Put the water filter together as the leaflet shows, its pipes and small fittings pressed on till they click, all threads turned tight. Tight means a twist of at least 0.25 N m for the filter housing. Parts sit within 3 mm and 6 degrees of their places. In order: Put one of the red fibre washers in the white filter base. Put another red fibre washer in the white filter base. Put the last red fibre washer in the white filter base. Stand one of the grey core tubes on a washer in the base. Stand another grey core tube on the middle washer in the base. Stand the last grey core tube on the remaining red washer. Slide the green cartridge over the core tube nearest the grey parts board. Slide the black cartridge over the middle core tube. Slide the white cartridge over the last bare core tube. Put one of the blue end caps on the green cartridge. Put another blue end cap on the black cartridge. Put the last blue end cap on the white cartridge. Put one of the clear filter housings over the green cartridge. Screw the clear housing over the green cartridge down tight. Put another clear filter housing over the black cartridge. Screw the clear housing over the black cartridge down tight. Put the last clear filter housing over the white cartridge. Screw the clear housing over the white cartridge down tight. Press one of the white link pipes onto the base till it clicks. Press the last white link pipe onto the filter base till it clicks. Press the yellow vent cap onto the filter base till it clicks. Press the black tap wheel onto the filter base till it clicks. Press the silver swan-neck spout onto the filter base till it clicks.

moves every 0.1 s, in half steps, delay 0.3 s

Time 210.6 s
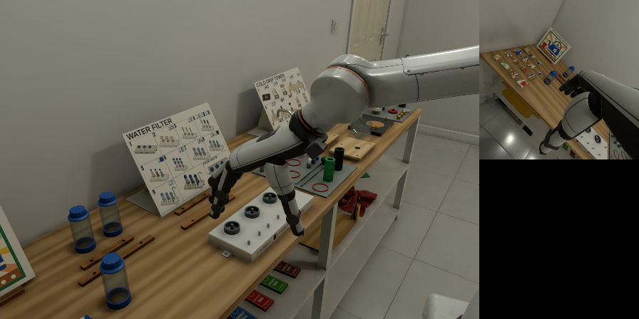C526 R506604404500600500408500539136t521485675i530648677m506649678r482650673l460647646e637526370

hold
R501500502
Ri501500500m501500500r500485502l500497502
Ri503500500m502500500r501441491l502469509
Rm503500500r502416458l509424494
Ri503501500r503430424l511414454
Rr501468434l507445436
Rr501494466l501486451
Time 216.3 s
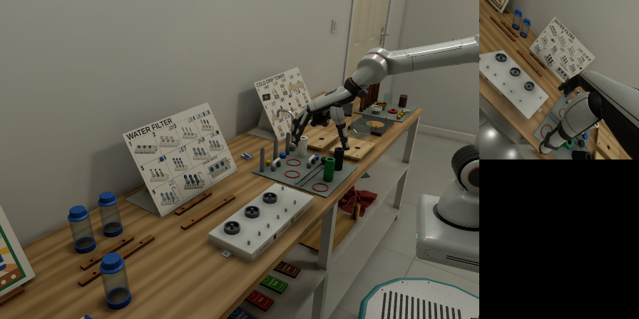C526 R568626548500600500408500539136t521484675i534649677m509649678r486557593l470556585e698548510

B500447499
B500451499
B500455500
B500458500
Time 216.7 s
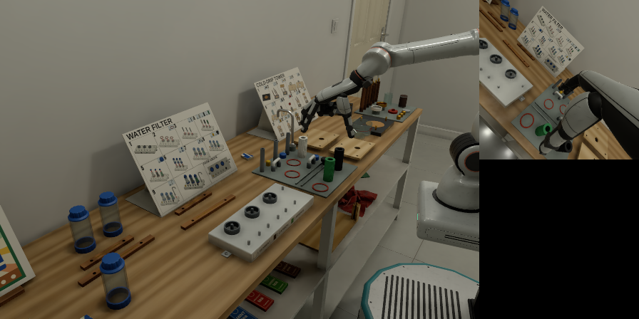C526 R579626572500600500408500539136t521484675i534649677m509649678r486557593l470556585e708548534

B499464500
B500469500
B500474500
B500480500
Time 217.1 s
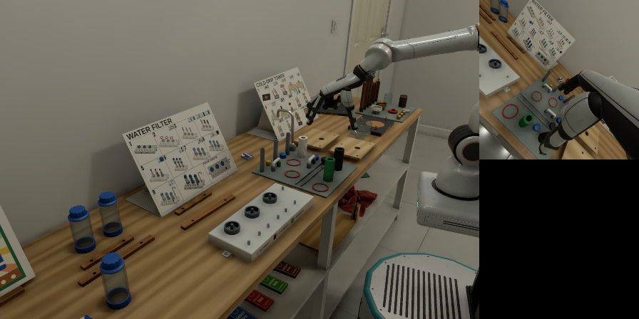C526 R587626590500600500408500539136t521484675i534649677m509649678r486557593l470556585e716548553

B500485500
B500490500
hold
hold
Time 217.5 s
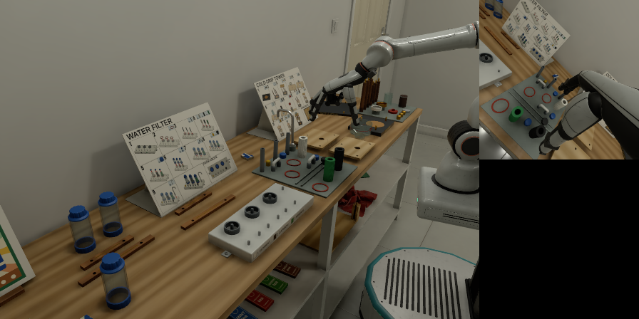C526 R591626600500600499408500539136t521484675i534649677m509649678r486557593l470556585e721548564

hold
R493486498t500505501i500492501m500495500
R482478496500498500500t500510501i500486501m500489500
R472490494500494500500t500511501i500486500m500488500
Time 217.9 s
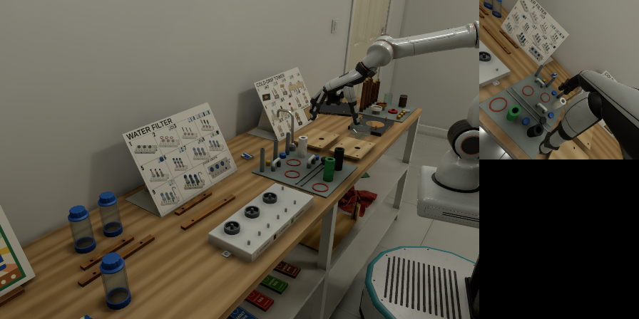C526 R592626601500600500408500539136t521484675i534649677m509649678r486557593l470556585e722548566

R467510490500490500500t500513500i500489500m500488500
R464520490500486500500t500512500i500488500m500488500
R467524490498486501500t500512500i500487500m500488500
R468524492500486503500t500513500i500488500m500488500
